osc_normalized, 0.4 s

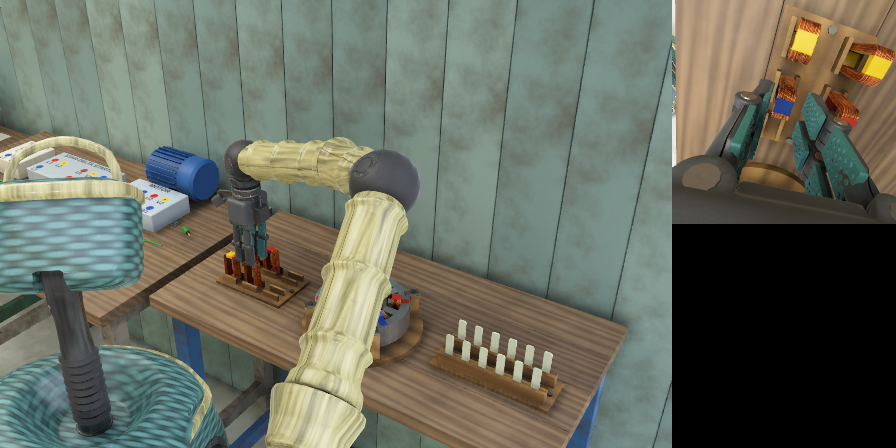R 836 73 106, -1 0 -100, 93 -37 -1, 31. Camera -534 -434 1007, 85 19 -50, 21 -98 -1

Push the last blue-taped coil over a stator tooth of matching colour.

[-0.002, 0.003, -0.095, 0.000, 0.000, 0.000, 0.45]
